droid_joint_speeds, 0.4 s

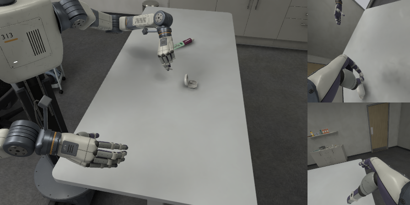R joints 55 32 -53 97 -113 39 -130, 619 17 195, -4 79 -61, 96 20 20, 96, tips 15 -12 123, 21 106 124, 4 106 125, -13 107 122, -28 104 102. L joints -38 50 56 111 95 -77 -76, 353 523 98, 33 16 -93, -55 83 -6, 4, tips 15 -34 124, 16 -61 125, 7 -45 62, -10 -42 56, -22 -42 51. Torso joints 752. Base. Camera 1022 -173 745, -55 49 -68, 67 75 1

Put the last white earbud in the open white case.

[0.00, 0.00, 0.00, 0.00, 0.00, 0.00, 0.00, 0.00, 0.000, 0.000, 0.000, 0.000, 0.000, 0.000, 0.000, 0.000, 0.000, 0.000, 0.000, 0.000, 0.000, 0.000, 0.000, 0.62, 0.76, -0.93, -1.02, 0.52, 0.19, -0.30, 1.00, 0.000, 0.000, 0.000, 0.000, 0.000, 0.000, 0.000, 0.000, 0.000, 0.000, 0.000, 0.000, 0.000, 0.000, 0.000, -0.002, 0.000, 0.000, 0.000]
